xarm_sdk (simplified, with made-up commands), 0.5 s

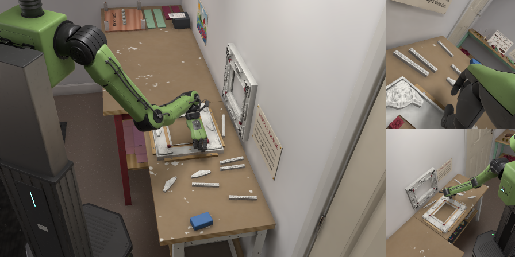R 319 -517 52, -5 -3 -100, -77 -63 6, 11, tips 18 28 106, 18 66 107, 6 43 74, -10 40 66. Base. Camera -830 -873 1171, 73 25 -64, 35 -94 3
arm.set_servo_cartesian([319.0, -517.4, 52.2, 176.4, 0.4, -50.6])
arm.set_gripper_position(98)
arm.move_thumb(17.5, 28.4, 106.3)
arm.move_index(17.9, 65.6, 107.5)
arm.move_middle(6.3, 43.3, 74.4)
arm.move_ring(-10.1, 40.2, 66.1)
base.move(0.0, 0.0, 0.0)

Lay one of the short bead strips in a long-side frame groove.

arm.set_servo_cartesian([318.6, -518.1, 52.0, 176.2, 0.4, -51.2])
arm.set_gripper_position(100)
arm.move_index(17.9, 65.8, 107.6)
arm.move_middle(6.3, 43.3, 74.5)
arm.move_ring(-10.1, 40.2, 66.4)
base.move(20.2, -3.0, -14.6)
